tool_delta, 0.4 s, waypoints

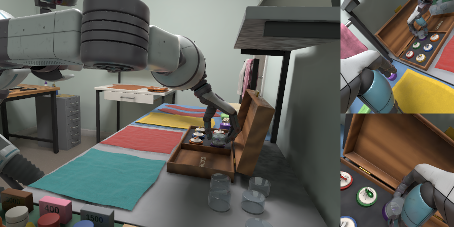R 195 258 832, 0 100 0, 98 0 -21, 42, tips 21 25 153, 30 87 154, 6 87 154. L 87 129 1217, 0 100 0, -74 0 68, 119, tips 22 14 152, 30 -130 154, 6 -130 154. Camera 1096, 1 22 98, 100 -6 0

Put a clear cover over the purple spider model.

R500500508500500500485t501509499i500494499m500497499 L500500500
